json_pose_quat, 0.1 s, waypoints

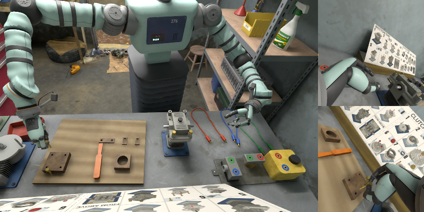R 446 -548 113, 0 0 -100, 100 6 0, 2, tips 14 27 90, 16 48 92, 5 36 54. L 541 134 157, -20 -95 -26, -98 21 0, 12, tips 13 -22 104, 13 -56 105, 5 -37 62. Base. Camera 871 -292 678, -65 24 -72, 29 96 6
{"right": {"position": [0.446, -0.548, 0.113], "rotation": [0.001, 0.687, 0.727, -0.001], "gripper": 0.002, "thumb": [0.014, 0.027, 0.090], "index": [0.016, 0.048, 0.092], "middle": [0.005, 0.036, 0.054]}, "left": {"position": [0.541, 0.134, 0.157], "rotation": [0.473, 0.500, -0.616, 0.383], "gripper": 0.012, "thumb": [0.013, -0.022, 0.104], "index": [0.013, -0.056, 0.105], "middle": [0.005, -0.037, 0.062]}, "base": [0.000, 0.000, 0.000]}

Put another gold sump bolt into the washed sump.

{"right": {"position": [0.447, -0.496, 0.164], "rotation": [-0.003, 0.604, 0.797, 0.002], "gripper": 0.000, "thumb": [0.016, 0.032, 0.088], "index": [0.017, 0.042, 0.089], "middle": [0.005, 0.038, 0.053]}, "left": {"position": [0.542, 0.134, 0.157], "gripper": 0.011, "index": [0.012, -0.056, 0.105], "middle": [0.005, -0.037, 0.063]}}
